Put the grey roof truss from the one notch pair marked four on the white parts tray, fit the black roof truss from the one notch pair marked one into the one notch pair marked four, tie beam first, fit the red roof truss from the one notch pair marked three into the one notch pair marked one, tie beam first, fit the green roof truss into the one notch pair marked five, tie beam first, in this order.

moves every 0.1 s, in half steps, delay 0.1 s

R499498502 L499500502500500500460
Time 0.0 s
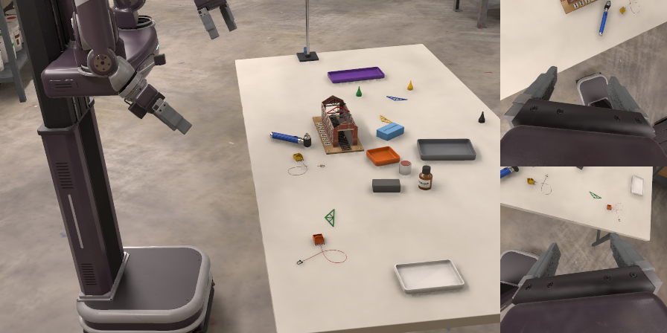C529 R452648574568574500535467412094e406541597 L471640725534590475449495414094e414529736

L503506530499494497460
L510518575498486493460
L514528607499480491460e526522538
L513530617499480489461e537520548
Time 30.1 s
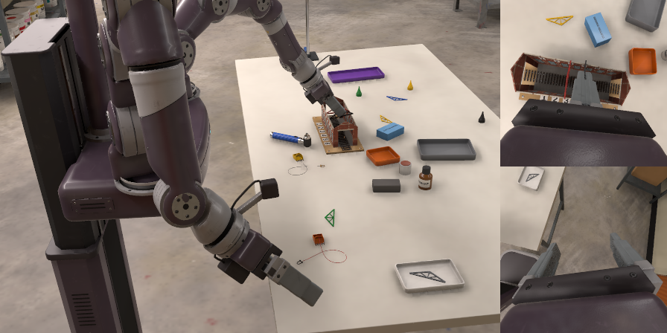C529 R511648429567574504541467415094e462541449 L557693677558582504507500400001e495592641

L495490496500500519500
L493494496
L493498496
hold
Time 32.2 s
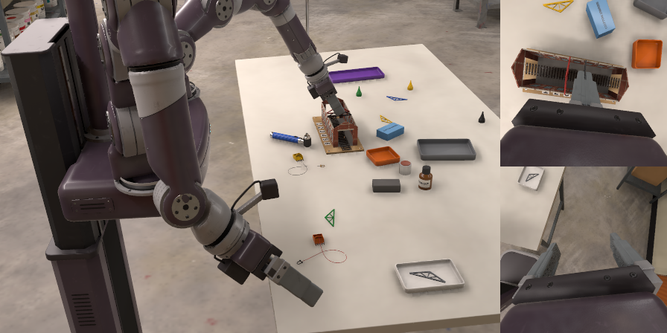C529 R511648429567574504541467415094e462541449 L556692676546589504508500400002e499589641

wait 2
L498504499
L497504501
L497502501
L497502503
L499502504
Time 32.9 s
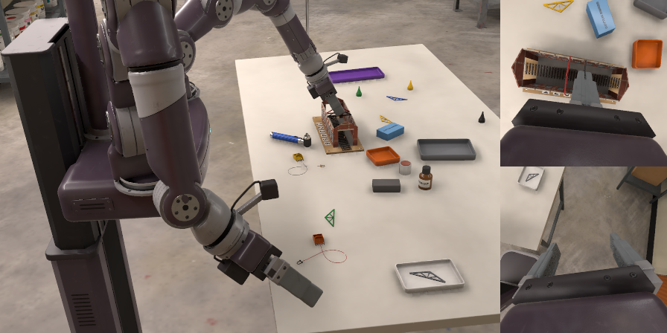C529 R511648429567574505541467415094e462541449 L556692676546589504508500400001e499589641

L499502504
hold
L499502504
hold
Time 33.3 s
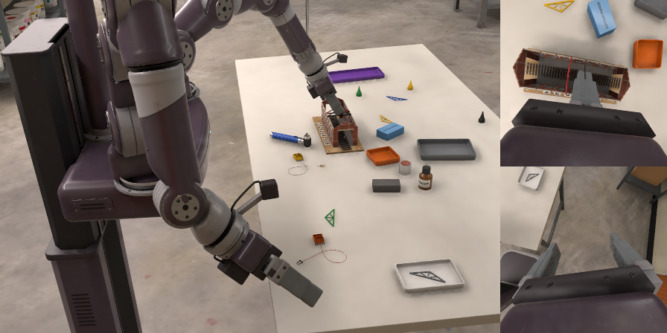C529 R511648429567574505541467415094e462541449 L556692677546589504508500400001e499589641

L499500504500500500500
hold
L499498502
L500500500
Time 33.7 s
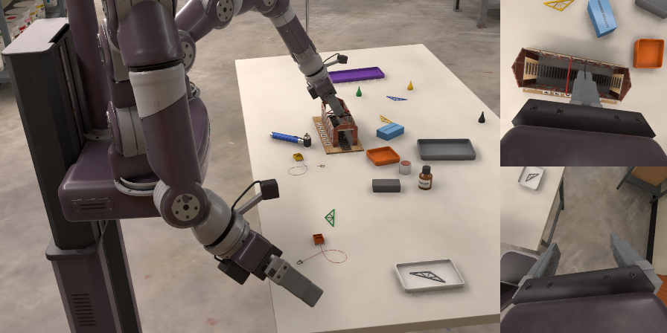C529 R511648429567574505541467415094e462541449 L556693677546589503508499400001e499590641

L501502498
L499504497
hold
hold
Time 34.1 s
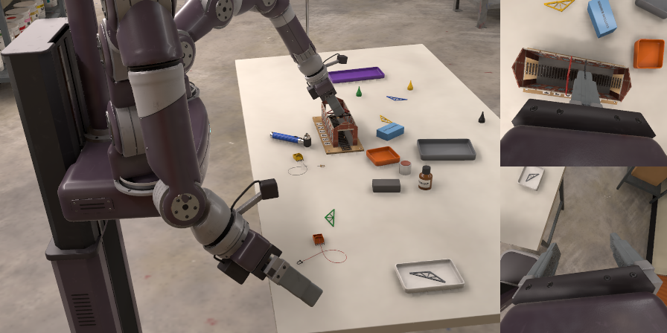C529 R511648429567574505541467415094e462541449 L556693677546589504508500400001e499589641

L501504498
L503504499498500499514
hold
L502500501500500500500
hold
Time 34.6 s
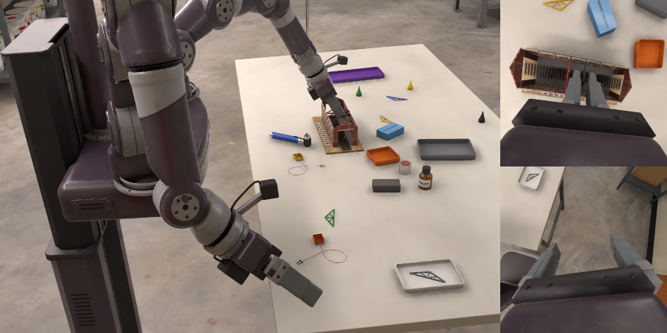C529 R511648429567574504541467415094e462541449 L556694677546589503508499400015e499590641

L496494499
L496478499
L496460501
L497454503501500496500
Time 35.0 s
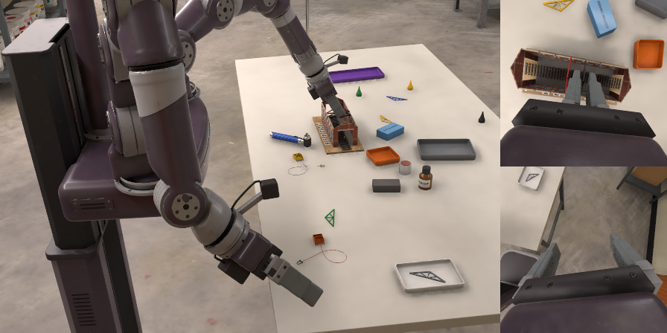C529 R511648429567574504541467415094e462541449 L556693677546589503508500400015e499589641

L496460507501500492500
L499476516501500484500
L500490527502500475500
L498498531502500473500
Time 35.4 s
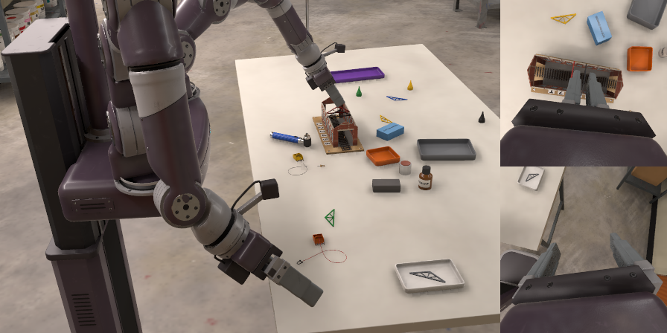C529 R511648429567574505541467415094e462541449 L556685678551586504508500400015e496584641

L498500527503500478500
L498504514502500486500
L499508504
L498506499
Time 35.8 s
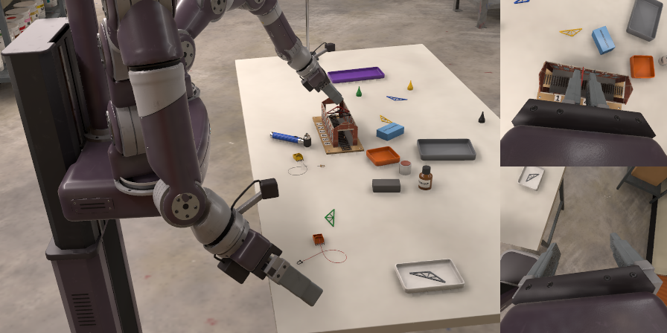C529 R511648429567574504541467415094e462541449 L556686684564577505508500400015e492589644

hold
L498498499
hold
L498500499
L498508499
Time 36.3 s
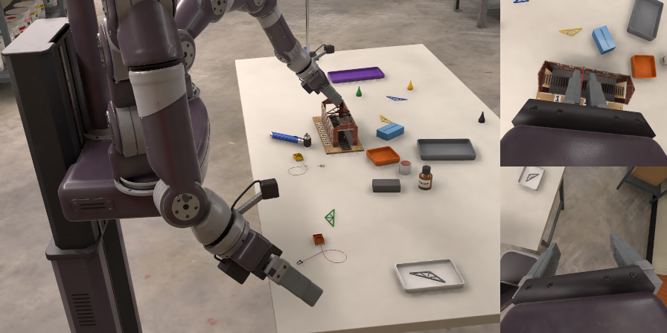C529 R511648429567574504541467415094e462541449 L556687684564577505508500400015e492590644

L498518499
L498524499
L498524499
L500516500
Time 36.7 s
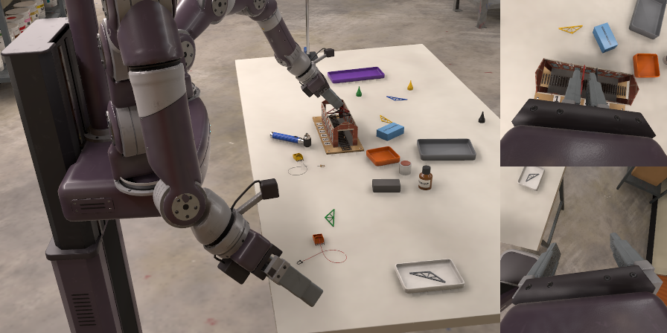C529 R511648429567574504541467415094e462541449 L556691684564577505508500400015e492594645

L498510499
hold
L498498499
hold
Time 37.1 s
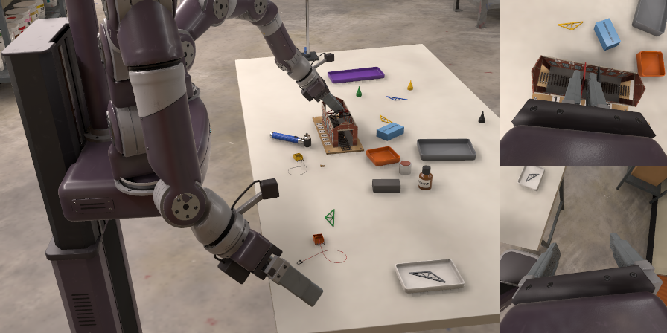C529 R511648429567574504541467415094e462541449 L556693684564577505508500400015e492596645

L499498497500500500485
hold
L498498499
hold
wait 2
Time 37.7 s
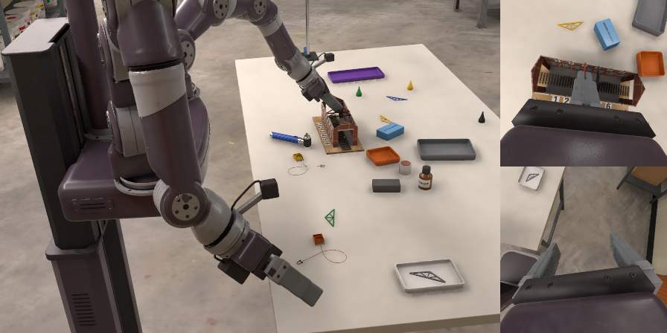C529 R511648429567574504541467415094e462541449 L556693684564577505508500400001e492595645

L498484499
L500468500
L498456508
L496454520
L496468547
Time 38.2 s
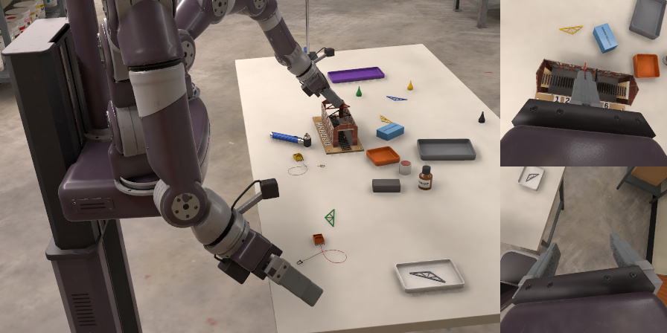C529 R511648429567574504541467415094e462541449 L556688684564577505508500400001e492591645

L493490569498502499500
L492516558
L496530532501500498500
L499528510
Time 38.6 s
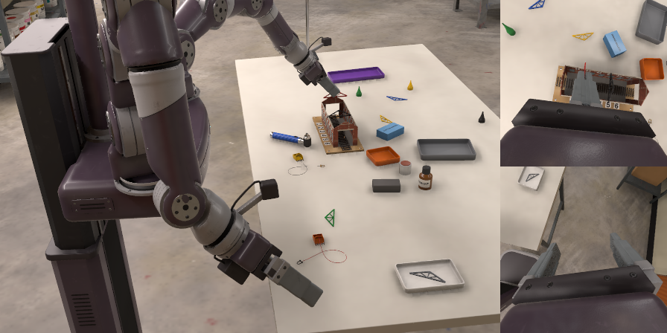C529 R511648429567574505541467415094e462541449 L555685696564577504507499400001e489595650

L497516501
L498506499
L499502497
hold
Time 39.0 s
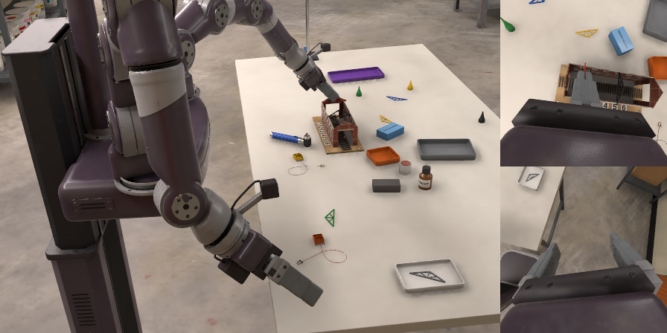C529 R511648429567574504541467415094e462541449 L555690697564576505507500400001e489600650

hold
hold
L498506499
L498512499500498500500
L498512499
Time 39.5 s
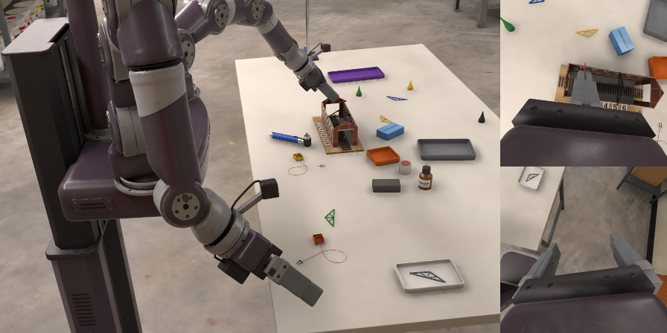C529 R511648429567574504541467415094e462541449 L555690697564576505507500400001e489601650

hold
L498502499
L498504499
L497504501
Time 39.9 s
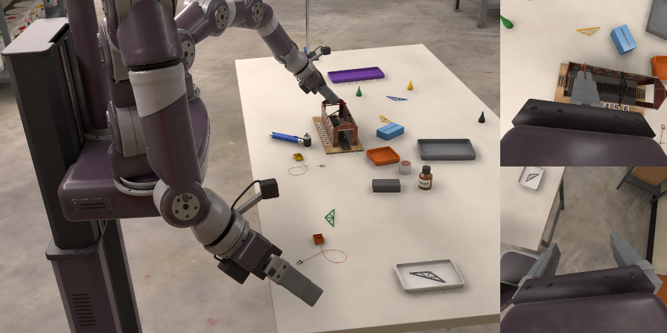C529 R511648429567574504541467415094e462541449 L555692697564576505508500400001e489602650

hold
hold
L499504504
hold
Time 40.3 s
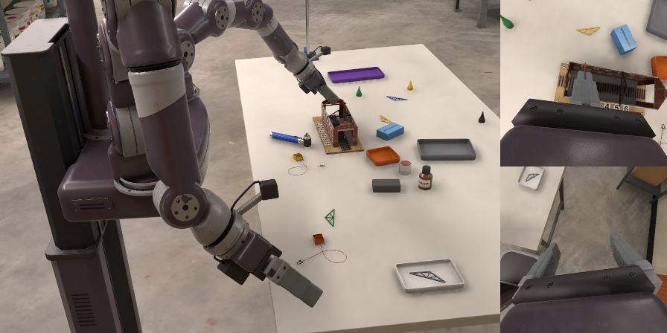C529 R511648429567574505541467415094e462541449 L555692697564577505508500400001e489603651

L499502504
hold
L499502504
hold
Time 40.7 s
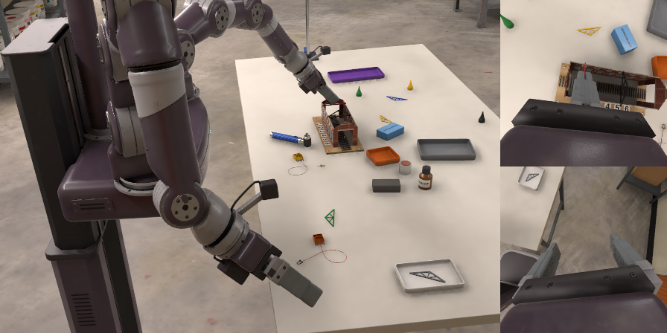C529 R511648429567574505541467415094e462541449 L555692698564577505508500400001e489603651

hold
L500498500
L499498497
L499500497
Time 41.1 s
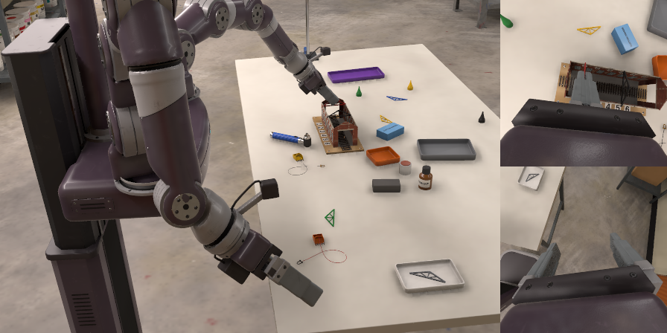C529 R511648429567574504541467415094e462541449 L555693698564576505508500400001e489603651

hold
hold
L499500497500500500514
hold
hold
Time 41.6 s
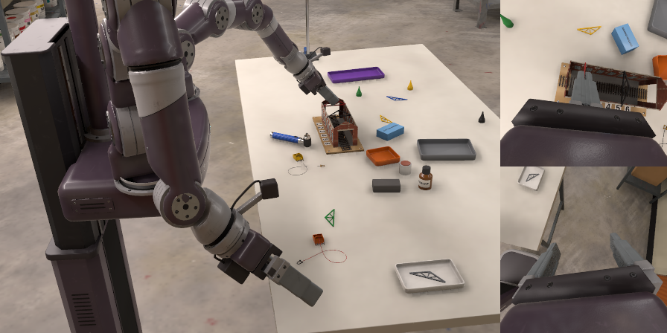C529 R511648429567574504541467415094e462541449 L555693698564577505508500400015e489603651

hold
L498486499
L498464499
L499452491
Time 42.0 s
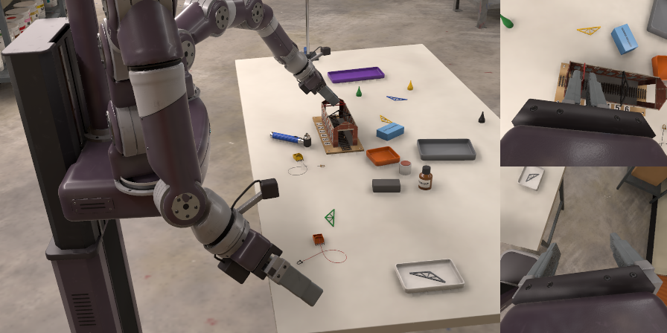C529 R511648429567574504541467415094e462541449 L555690698564576505508500400015e489601650

L500456473
L503470451
L506486428
L505496418
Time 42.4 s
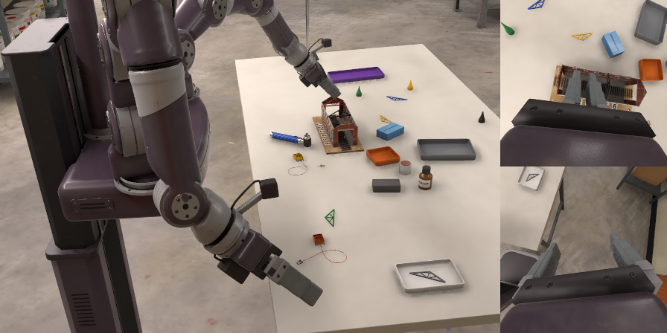C529 R511648429567574504541467415094e462541449 L556684689564576506509500400015e491590646

L505500420500502500500
L502504442
L501510471
L501512492
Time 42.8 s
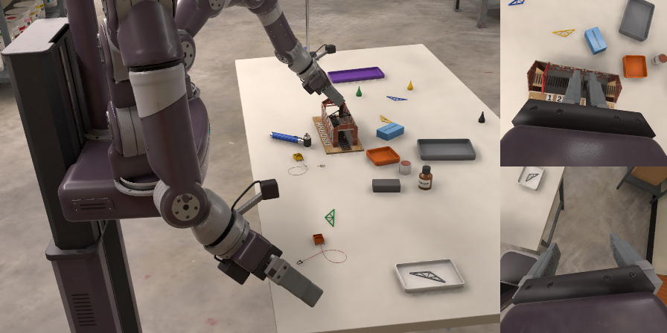C529 R511648429567574504541467415094e462541449 L557685676564576506508501400015e492586640

hold
L497500501
hold
hold
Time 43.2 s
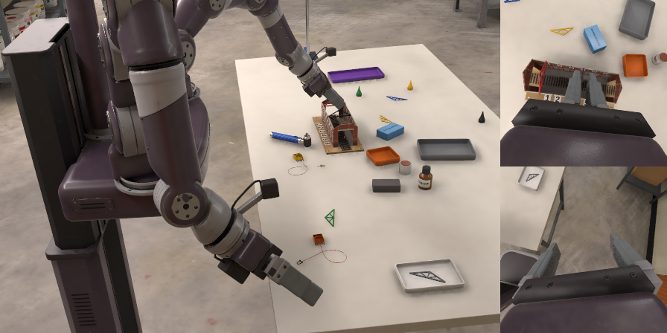C529 R511648429567574504541467415094e462541449 L557686677564576505508500400015e492587641

L496510499
L494522500499500502500
L496528501
L497526501
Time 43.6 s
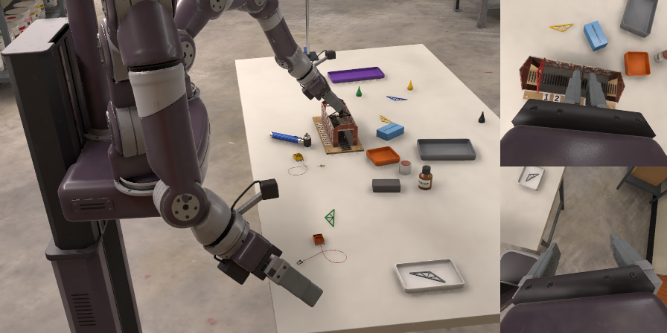C529 R511648429567574505541467415094e462541449 L556689677564577505508500400015e493589641

L498520499
L498510499
L498502499
hold
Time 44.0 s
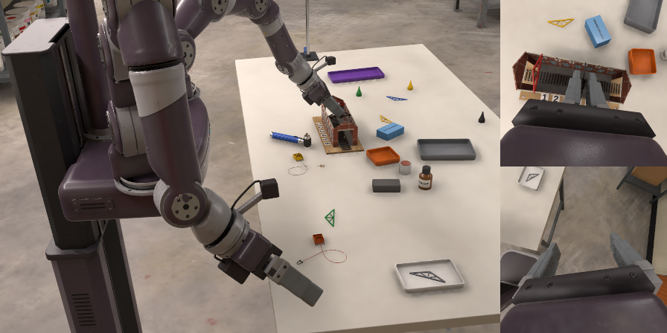C529 R511648429567574504541467415094e462541449 L556693677564577505508500400015e493593642

hold
L498498499500500500485
hold
hold
hold
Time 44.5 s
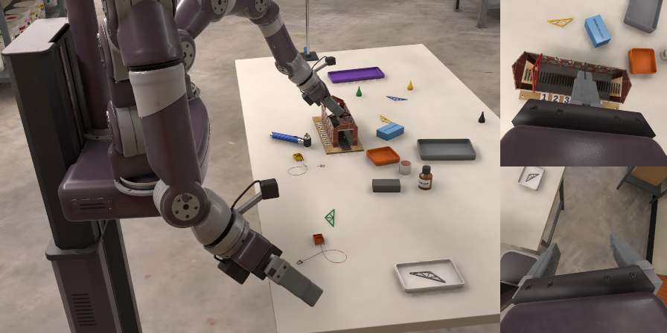C529 R511648429567574504541467415094e462541449 L556693677564577505507500400001e493593642

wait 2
L502496501501500498500
hold
L502496501
hold
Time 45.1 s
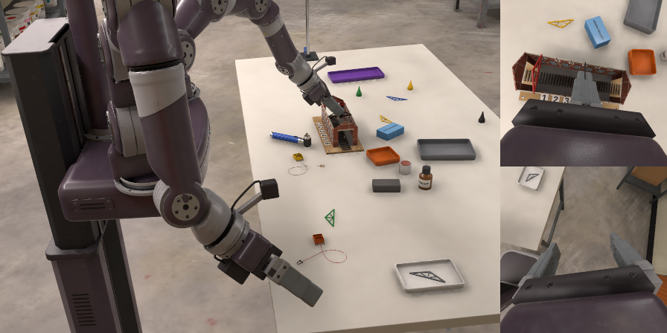C529 R511648429567574504541467415094e462541449 L556693677564577505508500400002e493593642

hold
hold
L498498499500500500513
hold
hold
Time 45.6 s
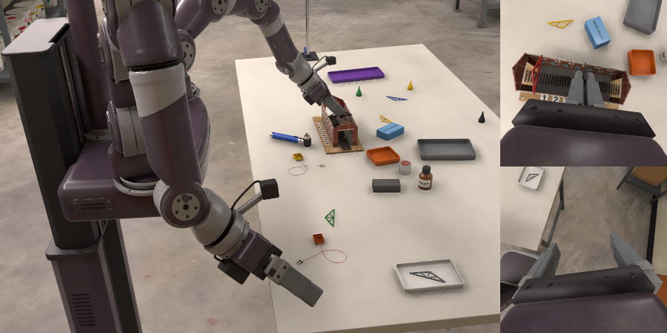C529 R511648429567574504541467415094e462541449 L557693677564577505508500400015e493593642

hold
L498486499
L498464499
L498452508
L497456524
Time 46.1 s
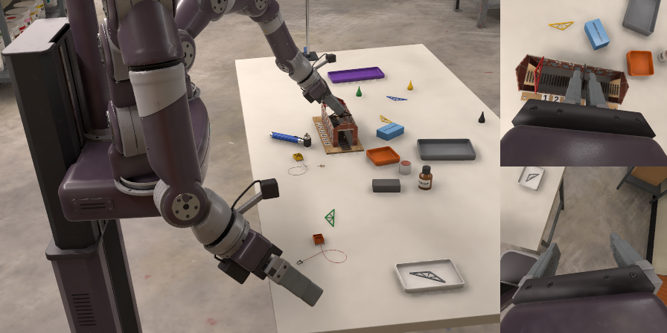C529 R511648429567574504541467415094e462541449 L557688677564577505508500400015e492588641

L496472547
L495486570
L493496580
L492500577
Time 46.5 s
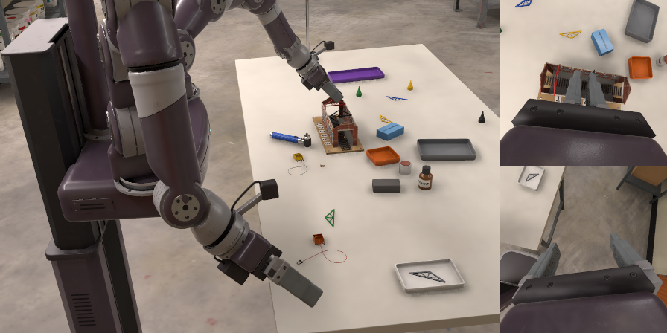C529 R511648429567574505541467415094e462541449 L556684688564577505507500400015e490591647

L492504556
L496508526
L499508504
hold
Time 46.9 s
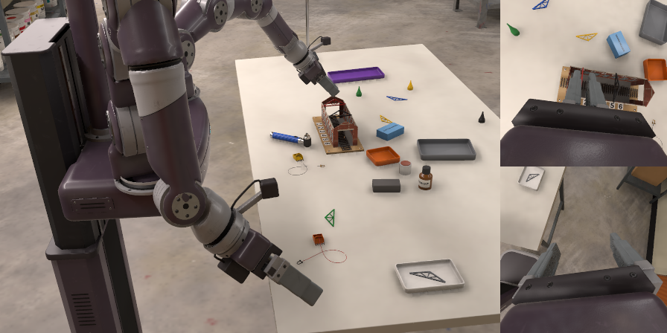C529 R511648429567574504541467415094e462541449 L555685698564577504507499400015e489596650

hold
hold
hold
L498510499
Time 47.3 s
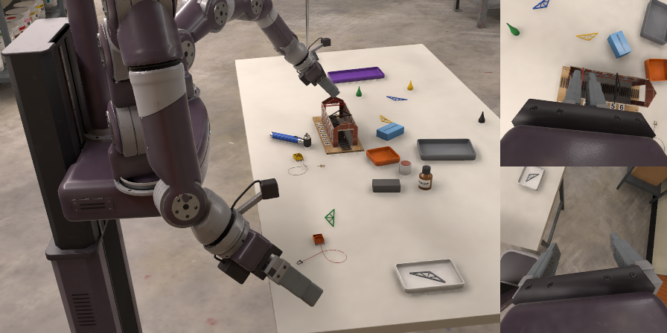C529 R511648429567574504541467415094e462541449 L555686698564577505508500400015e489597650

L498522499
L498528499
L498526499
L498520499
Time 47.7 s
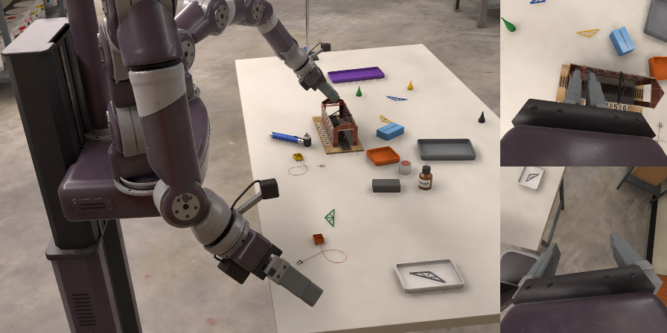C529 R511648429567574504541467415094e462541449 L555691698564577505508500400015e489600651

L498510499
hold
hold
L498498499500500500485
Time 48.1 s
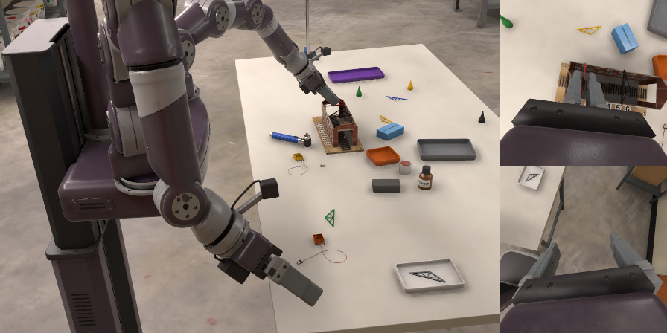C529 R511648429567574504541467415094e462541449 L555693698564577505508500400015e489603651

hold
hold
hold
hold
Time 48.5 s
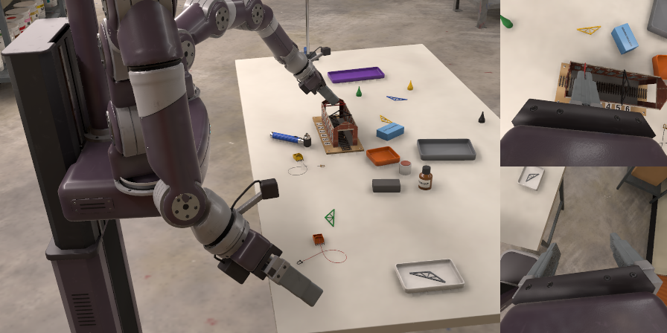C529 R511648429567574504541467415094e462541449 L555693698564577505508500400001e489603651

hold
L498490499
L499484497
L499484496
L499490496
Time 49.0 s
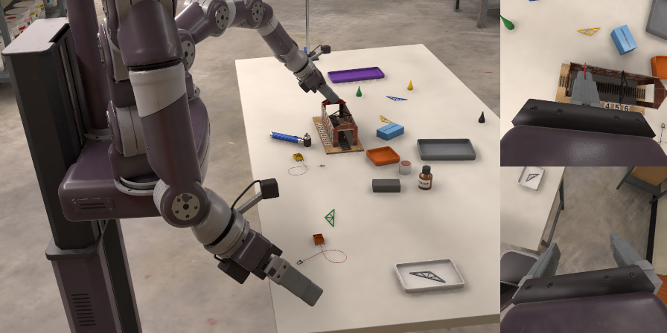C529 R511648429567574504541467415094e462541449 L555691698564577505508500400001e489602651

L499494496
L499496497
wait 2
L498500499
L498504499
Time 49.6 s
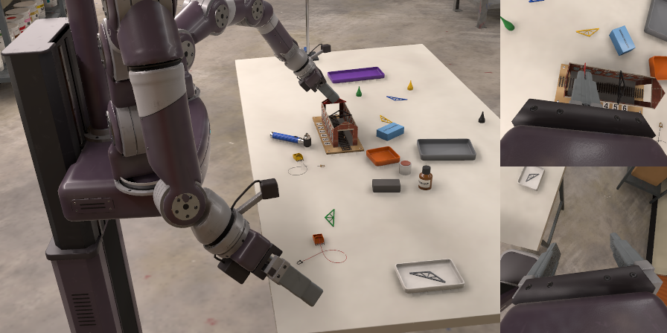C529 R511648429567574504541467415094e462541449 L555690697564577505508500400001e489601650

L499506497
L499506497
L498504499
L499502502
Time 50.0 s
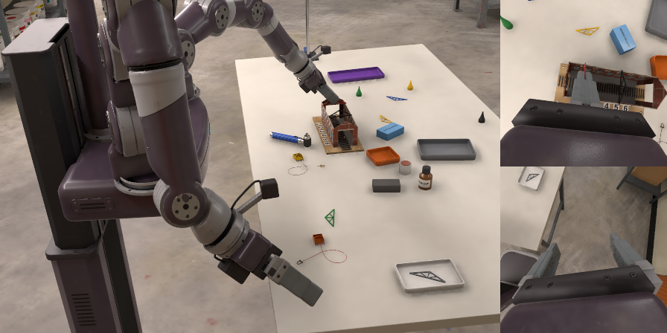C529 R511648429567574504541467415094e462541449 L555692697564577505508500400001e490602650

L499502502
L498504499
L497504501
hold
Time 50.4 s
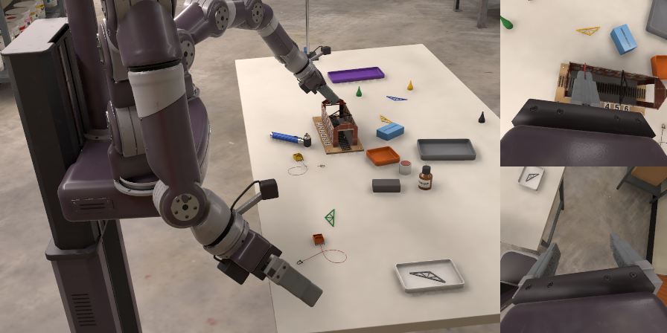C529 R511648429567574505541467415094e462541449 L555692697564577505508500400001e489603651

L497502501
L499502504
hold
hold
hold
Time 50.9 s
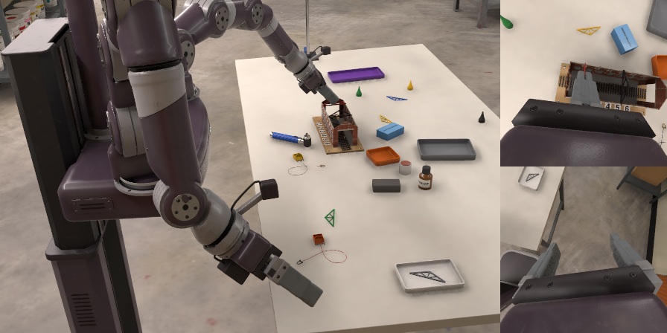C529 R511648429567574504541467415094e462541449 L555693698564577504508499400001e489604651

L497498501
L497500501
L498502499
L499504497
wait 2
